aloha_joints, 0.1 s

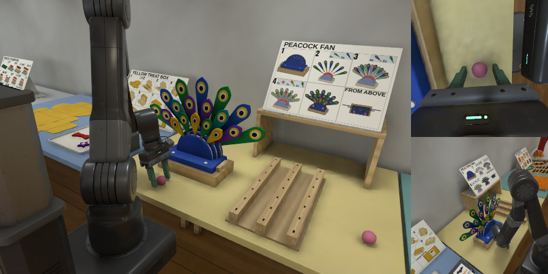R joints -36 28 128 -20 34 144, 320 64 20, 0 -24 -97, -100 0 0, 60. Torso joints 356. Base. Camera -319 -504 557, 79 47 -40, 53 -85 3
[-0.636, 0.496, 2.236, -0.349, 0.586, 2.516, 0.55, 0.356, 0.000, 0.000, 0.000]

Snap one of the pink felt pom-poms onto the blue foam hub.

[-0.643, 0.495, 2.237, -0.358, 0.593, 2.532, 0.18, 0.356, 0.000, 0.000, 0.000]
